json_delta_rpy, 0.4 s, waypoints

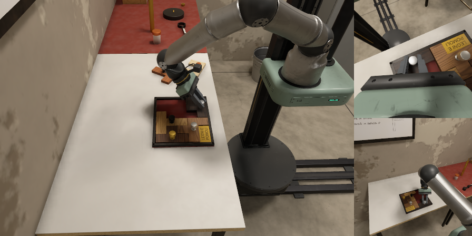R 115 -402 39, 22 60 -77, 94 -35 0, 23. Camera 866 -541 719, -70 4 -71, 4 100 1

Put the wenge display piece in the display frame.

{"arm": {"position": {"x": 0.0, "y": 0.2, "z": 0.4}, "rotation": {"roll": 0.1, "pitch": 0.0, "yaw": 0.0}, "grip": 0.32}}
